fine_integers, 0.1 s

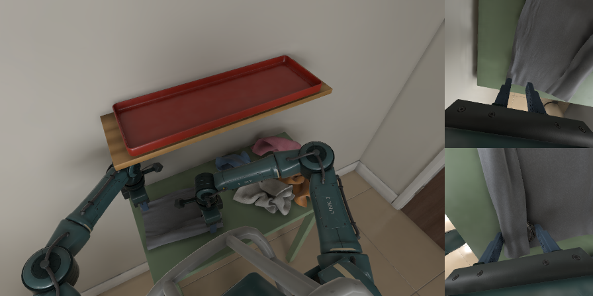R 438 -85 17, 0 0 -100, 100 -9 1, 65. L 581 96 47, 0 0 -100, -100 0 0, 30. Base. Camera 53 44 836, 60 -29 -75, -44 -90 -1
43827,-8534,1720,23192,21108,23,6464,58123,9574,4730,22191,-22231,-82,2999,0,0,0

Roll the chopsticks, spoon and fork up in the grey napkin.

43828,-8535,1720,23189,21127,17,6164,58122,9576,4731,22191,-22232,-83,2999,-20,-1,0
